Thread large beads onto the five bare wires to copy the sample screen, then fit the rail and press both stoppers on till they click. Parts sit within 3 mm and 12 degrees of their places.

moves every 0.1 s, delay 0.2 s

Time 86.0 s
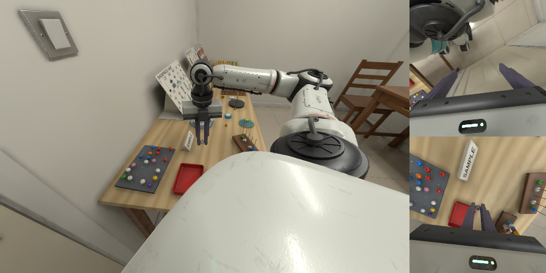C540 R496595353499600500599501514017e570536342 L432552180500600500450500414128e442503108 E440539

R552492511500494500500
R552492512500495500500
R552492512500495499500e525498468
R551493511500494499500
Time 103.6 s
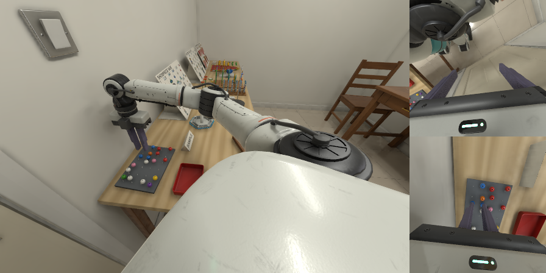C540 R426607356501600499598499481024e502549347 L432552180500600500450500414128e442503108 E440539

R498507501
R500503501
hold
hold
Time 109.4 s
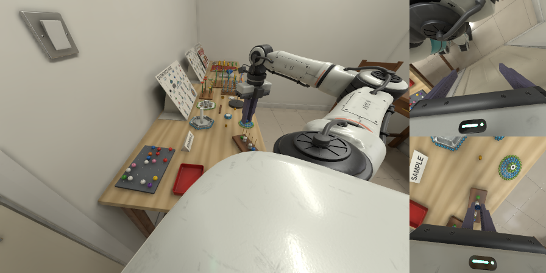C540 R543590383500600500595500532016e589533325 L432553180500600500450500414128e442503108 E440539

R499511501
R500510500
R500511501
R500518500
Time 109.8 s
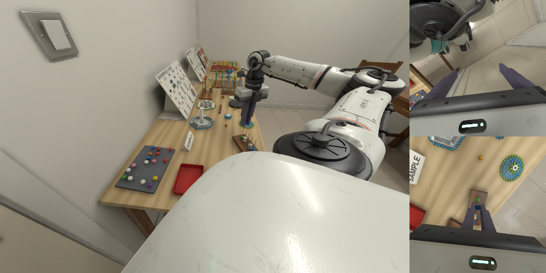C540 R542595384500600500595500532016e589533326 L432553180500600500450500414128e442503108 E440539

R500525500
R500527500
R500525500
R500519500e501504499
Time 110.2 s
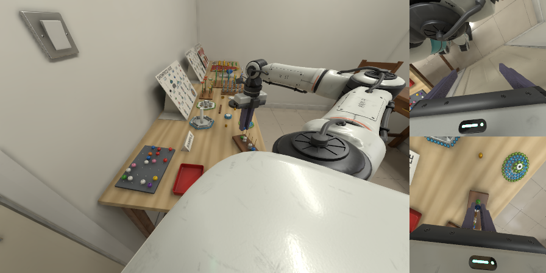C540 R543603384500600500595500532016e589533326 L432553180500600500450500414128e442503108 E440539

R500512500
hold
R500501500
hold
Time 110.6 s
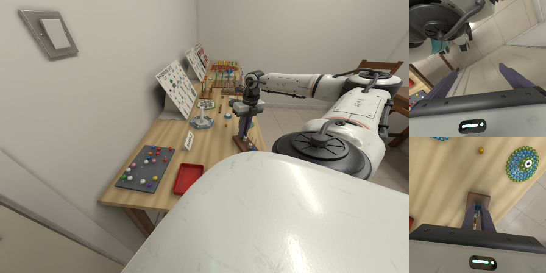C540 R543611384500600500595500532016e588533326 L432552180500600500450500414128e442503108 E440539

hold
R500500500500500500507
hold
hold
hold
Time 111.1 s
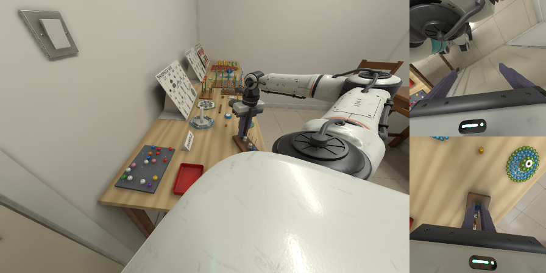C540 R543611384500600500595500532016e588533326 L432552180500600500450500414128e442503108 E440539

hold
hold
R500493500
R500483500
R500469500
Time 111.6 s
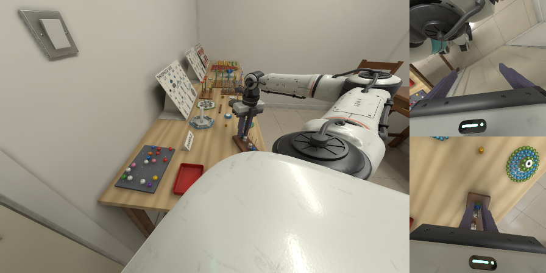C540 R543611384500600500595500532023e588533326 L432552180500600500450500414128e442503108 E440539

R499458500
R497458499
R493465498e496502505
R486478497500503500500
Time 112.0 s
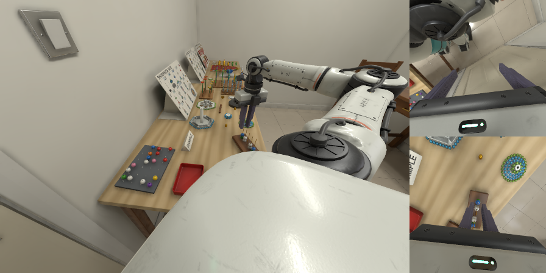C540 R542596385500600500595500532023e589532325 L432552180500600500450500414128e442503108 E440539

R479491496500507500500
R467502494499510500500
R456508492499512500500
R451511490500513500500
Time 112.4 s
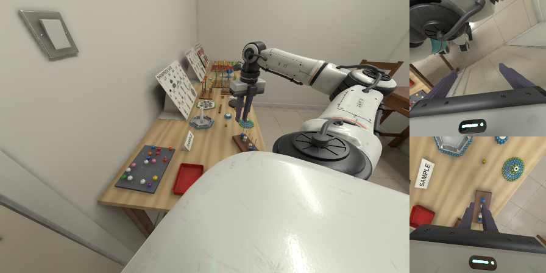C540 R535588383500600501597500525023e586533328 L432552180500600500450500414128e442503108 E440539

R451512489500513500500
R451512490500513500500
R451511491500514500500
R450511490500514500500
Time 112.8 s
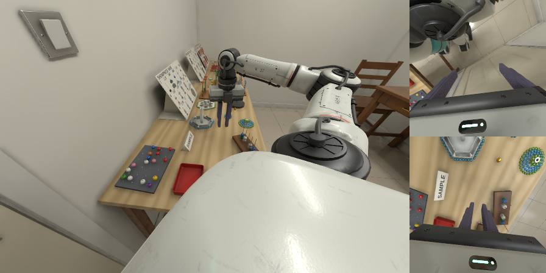C540 R513593379500600500600500505023e577534337 L432552180500600500450500414128e442503108 E440539

R451511490500513500500
R451511491500513501500
R451511491500514501500
R451511490500514500500
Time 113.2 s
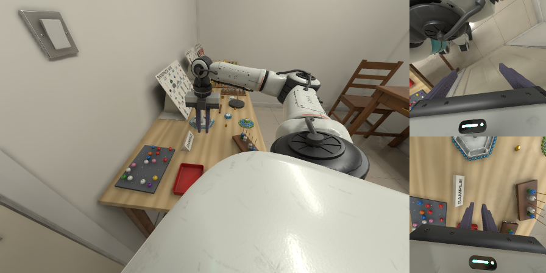C540 R491598374501600500599499484023e562539346 L432552180500600500450500414128e442503108 E440539

R451511490501513500500e458507510
R455511491501513501500e463507506
R460510492501513501500e465506504
R470511494500510500500e472505502
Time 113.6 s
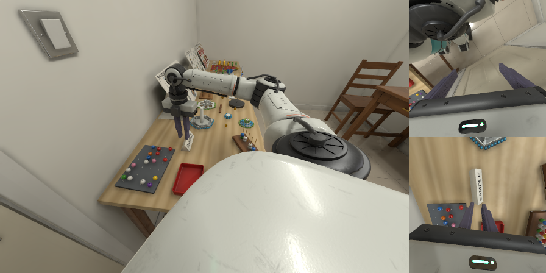C540 R469603370501600500593499464023e543544352 L432552180500600500450500414128e442503108 E440539

R478510496500506501500e482507500
R485514497500503501500e489507499
R489518498
R493514499
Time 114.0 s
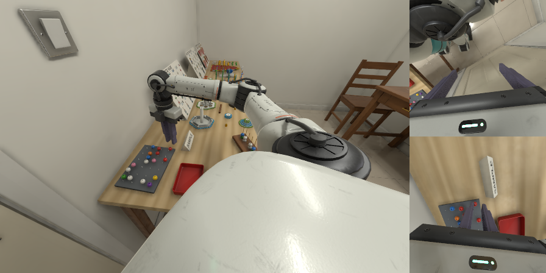C540 R456608367500600500588500452023e530547353 L432552180500600500450500414128e442503108 E440539

R498506500
R500502500
hold
hold
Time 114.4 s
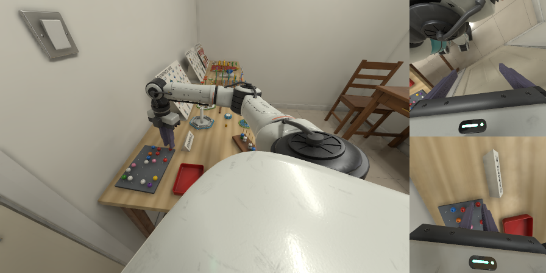C540 R454613367500600500587500451023e528549353 L432553180500600500450500414128e442503108 E440539

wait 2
R500503500
R500507500
R500510500
R500511500
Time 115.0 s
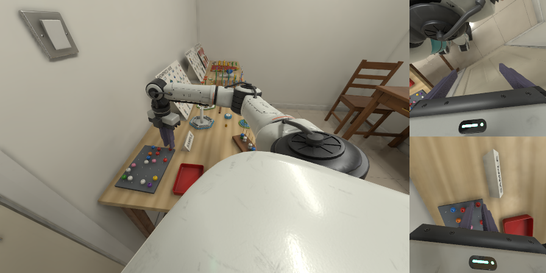C540 R454613367500600500587500452023e528549353 L432553180500600500450500414128e442503108 E440539

R500510500
R500507500
R500503500
hold
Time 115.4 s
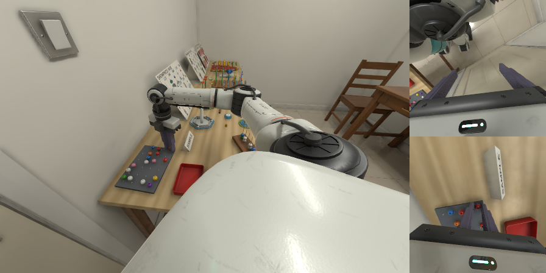C540 R454618367500600500587500452023e528551352 L432553180500600500450500414128e442503108 E440539

R500500500500500500491
hold
hold
hold
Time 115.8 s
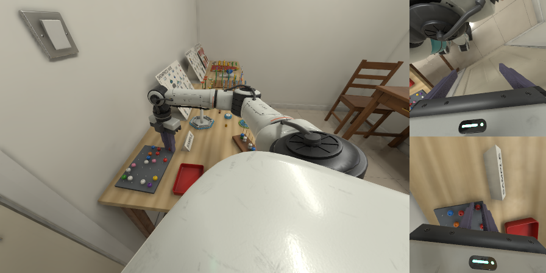C540 R454619367500600500588500452021e528551352 L432553180500600500450500414128e442503108 E440539

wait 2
R500492500
R501483500
R505471500
R510464499
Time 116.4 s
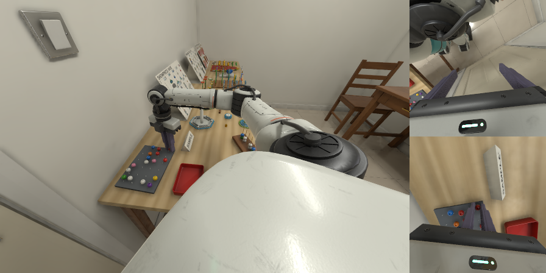C540 R454617367500600500588500452016e528551352 L432553180500600500450500414128e442503108 E440539

R515470499500498500500
R520481500500494500500
R532487500500490499500
R544489499500487499500
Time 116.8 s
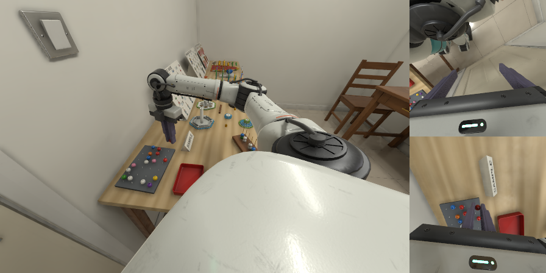C540 R458604367500600500588501453016e532546353 L432553180500600500450500414128e442503108 E440539

R550490499499487500500
R551491498499487500500
R552492498499487500500
R552492499499487499500
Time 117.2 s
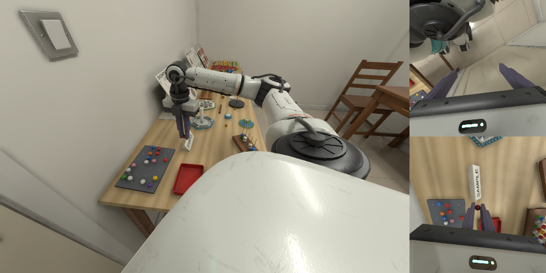C540 R476599367500600501595501469016e549543351 L432553180500600500450500414128e442503108 E440539

R551491499500487499500
R551491499500487500500e542490474
R551492498499487500500
R551492498499487499500
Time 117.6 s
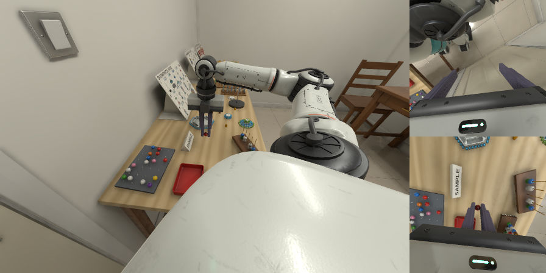C540 R499595366500600501599500489016e570536342 L432553180500600500450500414128e442503108 E440539

R551491499500487499500
R551491499500487500500e530496466
R550492499500486500500
R546494499500486499500
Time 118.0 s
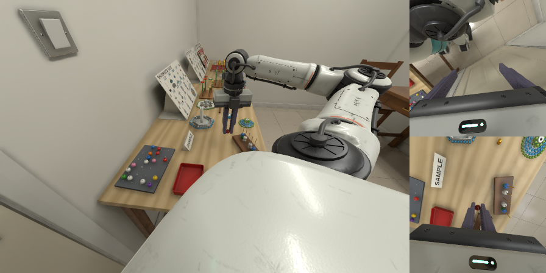C540 R522591365500600501600500510016e587532327 L432552180500600500450500414128e442503108 E440539

R535496499499489499500
R523499500499492499500
R518506500500496499500
R516511500
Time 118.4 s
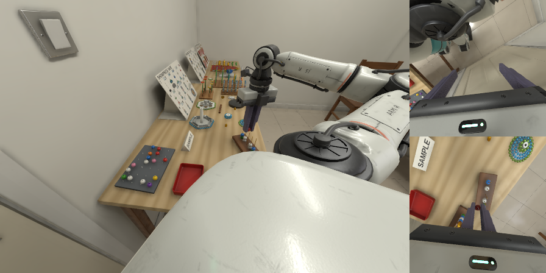C540 R542588365499600500596501529016e597531314 L432552180500600500450500414128e442503108 E440539

R510509500
R503506500
hold
hold
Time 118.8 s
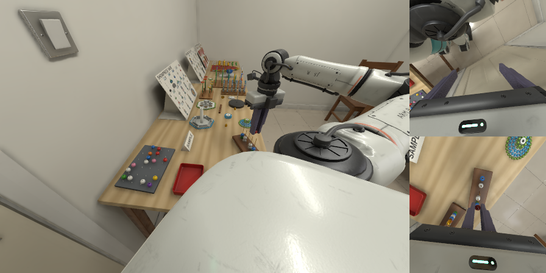C540 R548591364500600500595500532016e599531309 L432552180500600500450500414128e442503108 E440539

hold
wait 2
R499505503e499504503
R499510505
R499511504
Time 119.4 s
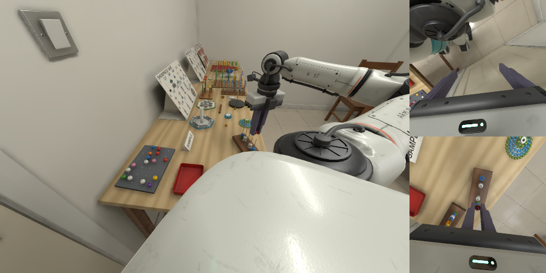C540 R548592364500600500595500532016e599531309 L432552180500600500450500414128e442503108 E440539

R500510501
R500511500
R500512500
R500517500
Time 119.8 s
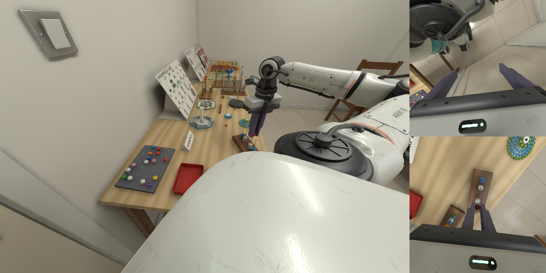C540 R548596366500600500595500532016e598532311 L432552180500600500450500414128e442503108 E440539

R500521500
R500518500
R500512500e502505498
R500505500
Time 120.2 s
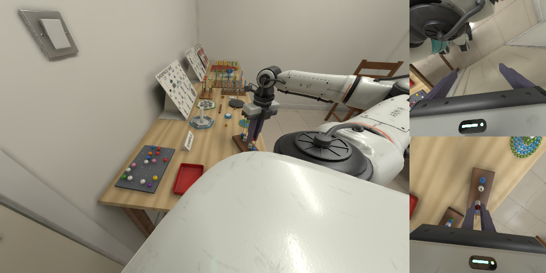C540 R548604366500600500595500532016e598532311 L432552180500600500450500414128e442503108 E440539

hold
hold
R500500500500500500507
hold
hold
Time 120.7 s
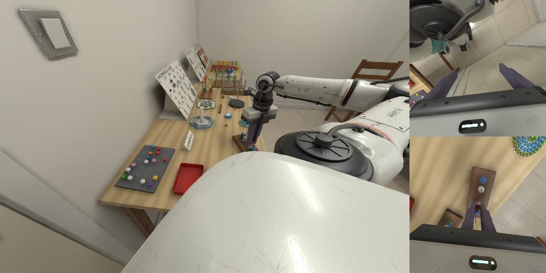C540 R548607366500600500595500532016e598533311 L432552180500600500450500414128e442503108 E440539

hold
hold
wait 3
R500492500
R500481500
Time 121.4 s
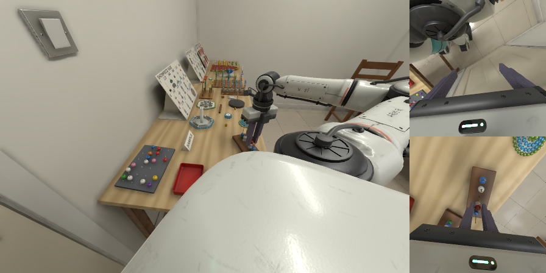C540 R548607366500600500595500532023e598533311 L432552180500600500450500414128e442503108 E440539

R500468500
R499459500
R494465497500499500500e498500504
R488477495500498500500
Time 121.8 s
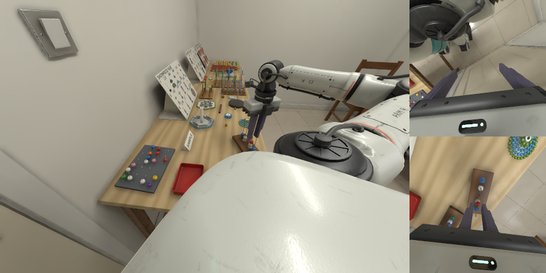C540 R548596366500600500595500532023e599532310 L432552180500600500450500414128e442503108 E440539

R483488494500493500500
R477497491499488500500
R467504487499484500500
R459507484500482500500
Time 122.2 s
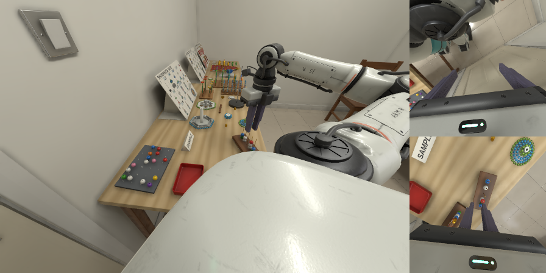C540 R542587364500600501592500540023e597531313 L432552180500600500450500414128e442503108 E440539

R456508483500482500500
R455508483500482500500
R455508483500481501500
R456508482499481501500
